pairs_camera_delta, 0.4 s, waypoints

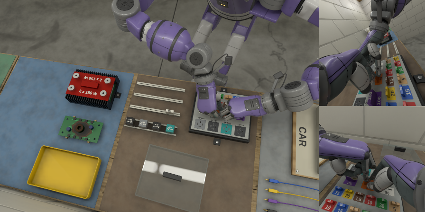R 212 24 808, 54 44 72, -28 90 -34, 0, tips 15 36 124, 16 55 126, 6 45 63, -10 43 56. L 229 22 796, -27 32 91, 96 -1 29, 0, tips 21 -44 81, 17 -47 124, 6 -43 74, -10 -40 66. Base. Camera 827, -9 -37 -92

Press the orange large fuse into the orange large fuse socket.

R: position x=-1 y=-1 z=-3 grip=+2 thumb thumb_x=+0 thumb_y=-2 thumb_z=+0 index index_x=+0 index_y=+3 index_z=+0 middle middle_x=+0 middle_y=+0 middle_z=+0 ring ring_x=+0 ring_y=-1 ring_z=+1 | L: position x=+3 y=-5 z=-15 rotation rx=+0.4 ry=+0.8 rz=-0.1 thumb thumb_x=+0 thumb_y=+0 thumb_z=+0 index index_x=+0 index_y=-2 index_z=+0 middle middle_x=+0 middle_y=+0 middle_z=-1 ring ring_x=+0 ring_y=+0 ring_z=+0 | base forward=+0 left=+0 turn_left=+0.0
